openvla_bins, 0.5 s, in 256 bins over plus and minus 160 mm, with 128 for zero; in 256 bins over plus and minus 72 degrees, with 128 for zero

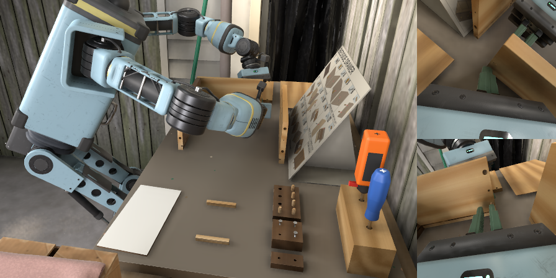R 168 -120 1271, 16 -22 96, 99 7 -15, 14. L 190 -143 1322, 20 97 -13, -95 15 -29, 0. Base. Camera 551, 0 -89 -46

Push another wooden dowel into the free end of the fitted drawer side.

89 139 92 127 130 129 46 136 96 139 132 126 126 0 128 128 128
